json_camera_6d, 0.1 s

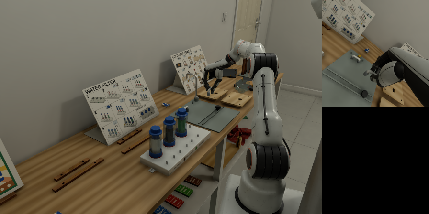R 298 -115 1530, -5 88 47, -83 -30 47, 6, tips 21 54 176, 33 82 177, 9 81 178, -15 61 79, -31 59 72. Base. Camera 1517, 0 -90 -44
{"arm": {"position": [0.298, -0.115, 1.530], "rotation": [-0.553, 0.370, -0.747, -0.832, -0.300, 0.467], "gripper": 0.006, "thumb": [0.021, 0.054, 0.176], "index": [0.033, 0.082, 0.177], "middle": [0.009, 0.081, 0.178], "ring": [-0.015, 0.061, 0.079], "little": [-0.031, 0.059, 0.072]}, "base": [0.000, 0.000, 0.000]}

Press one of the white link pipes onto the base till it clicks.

{"arm": {"position": [0.297, -0.115, 1.530], "rotation": [-0.552, 0.369, -0.747, -0.832, -0.300, 0.466], "gripper": 0.000, "thumb": [0.025, 0.089, 0.161], "index": [0.030, 0.065, 0.171], "middle": [0.008, 0.063, 0.169], "ring": [-0.015, 0.061, 0.079], "little": [-0.030, 0.059, 0.073]}, "base": [0.000, 0.000, 0.000]}
